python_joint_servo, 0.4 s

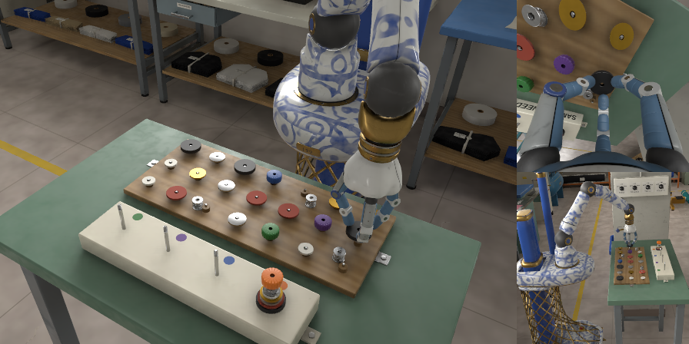R joints -41 32 -14 98 9 51 -57, 474 245 941, 0 -1 -100, 16 99 -1, 28, tips 0 -22 147, 19 12 146, -19 12 146. Torso joints 541. Base. Camera 1065 374 1498, -69 -38 -62, -50 87 2
arm.servo_j([-0.718, 0.563, -0.239, 1.706, 0.154, 0.890, -0.992])
arm.gripper.move(0.028)
arm.move_thumb(0.000, -0.022, 0.147)
arm.move_index(0.019, 0.012, 0.146)
arm.move_middle(-0.019, 0.012, 0.146)
torso.move(0.541)
base.move(0.000, 0.000, 0.000)

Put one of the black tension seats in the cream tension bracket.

arm.servo_j([-0.571, 0.576, -0.249, 1.510, 0.146, 1.072, -1.116])
arm.gripper.move(0.014)
arm.move_thumb(0.000, -0.009, 0.141)
arm.move_index(0.005, 0.003, 0.139)
arm.move_middle(-0.006, 0.003, 0.139)
